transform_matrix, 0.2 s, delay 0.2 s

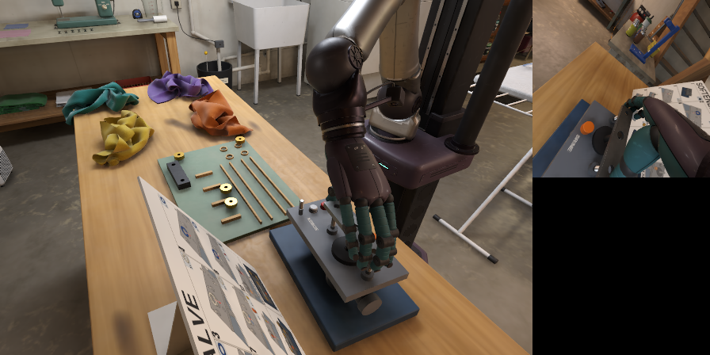R 514 346 146, 8 1 -100, 12 99 2, 96, tips 16 -23 117, 21 116 119, 4 116 121, -13 108 121, -29 105 102. Base. Camera 793 585 492, -38 -71 -59, -89 46 1
matrix: -0.990 0.116 0.076 0.514 0.117 0.993 0.008 0.346 -0.075 0.016 -0.997 0.146; gripper: 0.096; thumb: 0.016 -0.023 0.117; index: 0.021 0.116 0.119; middle: 0.004 0.116 0.121; ring: -0.013 0.108 0.121; little: -0.029 0.105 0.102
base: 0.000 0.000 0.000

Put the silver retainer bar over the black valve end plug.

matrix: -0.990 0.116 0.076 0.513 0.116 0.993 0.007 0.346 -0.074 0.016 -0.997 0.133; thumb: 0.013 -0.016 0.119; index: 0.021 0.103 0.123; middle: 0.005 0.104 0.124
